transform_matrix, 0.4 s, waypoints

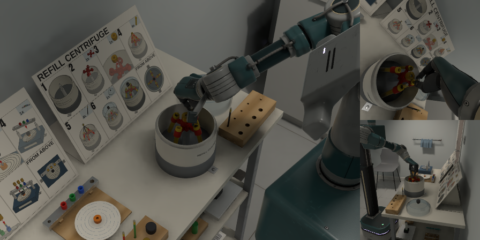R 557 -173 179, 9 -28 -96, 98 19 4, 0, tips 15 36 125, 16 53 126, 7 44 70, -10 40 62, -21 40 56. Base. Camera -114 509 1169, 49 -47 -74, -68 -73 1
matrix: -0.168 0.981 0.094 0.557 0.941 0.188 -0.281 -0.173 -0.293 0.042 -0.955 0.179; gripper: 0.000; thumb: 0.015 0.036 0.125; index: 0.016 0.053 0.126; middle: 0.007 0.044 0.070; ring: -0.010 0.040 0.062; little: -0.021 0.040 0.056
base: 0.000 0.000 0.000

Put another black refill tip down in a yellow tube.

matrix: -0.168 0.981 0.097 0.558 0.941 0.188 -0.280 -0.176 -0.293 0.045 -0.955 0.168; gripper: 0.001; thumb: 0.015 0.033 0.124; index: 0.016 0.056 0.126; little: -0.021 0.040 0.057
